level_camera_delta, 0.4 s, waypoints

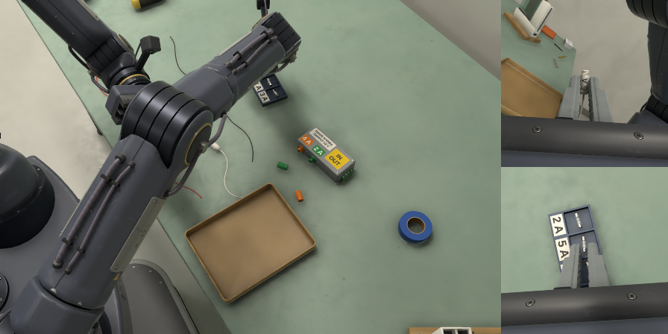R -11 796 730, -14 82 56, 97 0 24, 8. L -151 651 422, 56 2 -83, -68 -57 -47, 10. Camera 1691, -3 87 50, 100 4 0

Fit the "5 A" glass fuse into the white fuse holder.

R496512512500500500501 L500500500500500500491
